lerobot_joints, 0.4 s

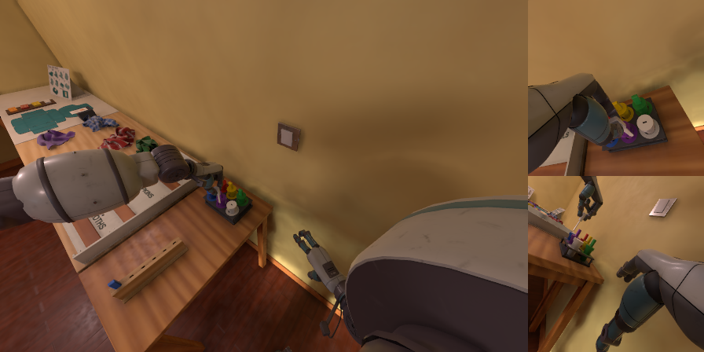R joints -46 -3 14 138 23 -8 -13, 279 -308 73, 57 -10 -82, 80 -14 58, 119, tips 21 -14 152, 30 130 154, 6 130 154. L joints 99 27 -103 104 62 -43 33, 639 -123 202, 1 -1 -100, -56 83 -1, 0, tips 21 -46 153, 24 -73 155, 9 -55 79. Torso joints 541. Camera 135 -43 742, 61 -37 -70, -52 -85 0
{"right_j1.pos": -45.5, "right_j2.pos": -3.0, "right_j3.pos": 14.3, "right_j4.pos": 138.5, "right_j5.pos": 23.3, "right_j6.pos": -8.4, "right_j7.pos": -12.9, "right_grip.pos": 100, "right_thumb_x.pos": 21.3, "right_thumb_y.pos": -13.6, "right_thumb_z.pos": 151.9, "right_index_x.pos": 29.9, "right_index_y.pos": 129.7, "right_index_z.pos": 153.6, "right_middle_x.pos": 5.8, "right_middle_y.pos": 130.3, "right_middle_z.pos": 154.5, "left_j1.pos": 98.9, "left_j2.pos": 27.1, "left_j3.pos": -103.2, "left_j4.pos": 103.9, "left_j5.pos": 62.3, "left_j6.pos": -42.5, "left_j7.pos": 33.4, "left_grip.pos": 0, "left_thumb_x.pos": 21.2, "left_thumb_y.pos": -46.2, "left_thumb_z.pos": 152.8, "left_index_x.pos": 24.0, "left_index_y.pos": -72.9, "left_index_z.pos": 154.6, "left_middle_x.pos": 8.8, "left_middle_y.pos": -55.4, "left_middle_z.pos": 79.0, "t1.pos": 540.6}

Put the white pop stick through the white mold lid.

{"right_j1.pos": -45.6, "right_j2.pos": -2.9, "right_j3.pos": 14.2, "right_j4.pos": 138.5, "right_j5.pos": 23.3, "right_j6.pos": -8.3, "right_j7.pos": -12.8, "right_grip.pos": 100, "right_thumb_x.pos": 21.2, "right_thumb_y.pos": -13.5, "right_thumb_z.pos": 151.9, "right_index_x.pos": 30.0, "right_index_y.pos": 129.5, "right_index_z.pos": 153.6, "right_middle_x.pos": 5.7, "right_middle_y.pos": 130.2, "right_middle_z.pos": 154.5, "left_j1.pos": 98.6, "left_j2.pos": 24.1, "left_j3.pos": -103.8, "left_j4.pos": 99.6, "left_j5.pos": 68.2, "left_j6.pos": -39.6, "left_j7.pos": 24.2, "left_grip.pos": 0, "left_thumb_x.pos": 23.2, "left_thumb_y.pos": -60.0, "left_thumb_z.pos": 148.0, "left_index_x.pos": 25.9, "left_index_y.pos": -59.5, "left_index_z.pos": 150.8, "left_middle_x.pos": 8.8, "left_middle_y.pos": -55.4, "left_middle_z.pos": 79.0, "t1.pos": 540.6}
